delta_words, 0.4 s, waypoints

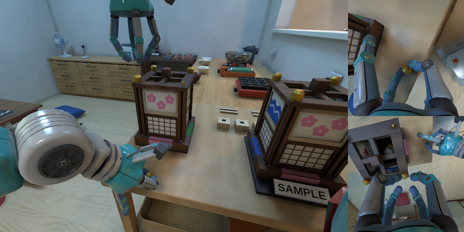R -83 58 374, 0 100 0, -94 0 -35, 27, tips 0 -20 123, 20 0 124, 0 20 123, -20 0 123. L -56 294 239, 40 80 44, 75 -1 -67, 11, tips 0 12 122, 77 0 121, 0 -12 123, -85 0 118. Base. Head -41 30. Camera 313, 0 50 87, 100 0 0

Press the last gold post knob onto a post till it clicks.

R right 0t500501500i499500500m500500500r501500499 L left 21 down 3 away 4 tipnear 13 ccw 3 tipleft 11 close 11t500488493i499500500m500518490r499500500
